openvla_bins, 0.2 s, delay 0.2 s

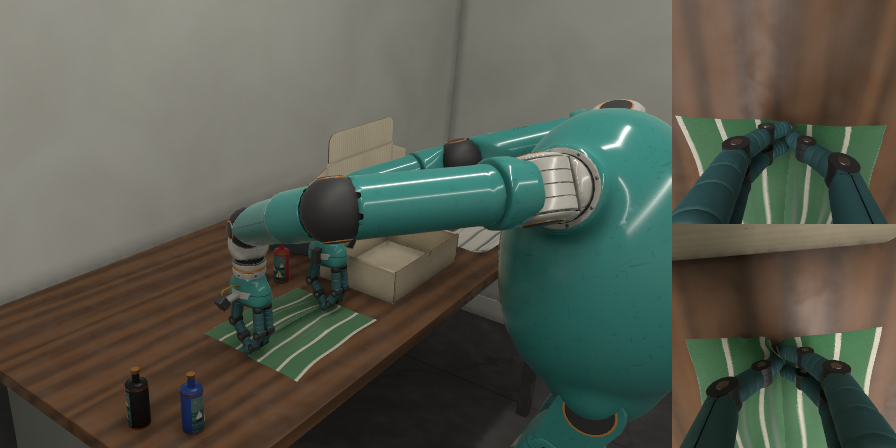R -20 163 1425, -3 93 36, 78 25 -57, 0, tips 0 -10 145, 12 4 147, -12 2 146. L -157 224 1260, -2 93 36, -78 -24 58, 0, tips 0 10 147, 12 -1 147, -12 -2 147. Base. Camera 704, 3 -93 -38

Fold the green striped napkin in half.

128 107 119 128 128 128 0 128 128 128 128 128 128 128 128 128 129 107 120 128 128 128 0 128 128 128 128 128 128 128 128 128 128 128 128
